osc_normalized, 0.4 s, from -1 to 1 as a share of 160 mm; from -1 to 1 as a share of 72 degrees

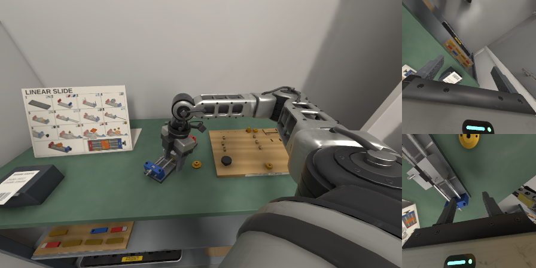R 411 -210 87, 12 22 -97, -99 -3 -13, 60. L 420 262 301, 0 0 -100, 0 100 0, 110. Base. Head -43 36. Camera 104 -60 444, 59 -55 -59, -68 -73 0

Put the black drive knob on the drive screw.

[-0.267, -0.479, 0.021, 0.169, -0.024, -0.160, -0.11, 0.000, 0.000, 0.000, 0.000, 0.000, 0.000, -1.00, 0.000, 0.000, 0.000, 0.000, 0.000]
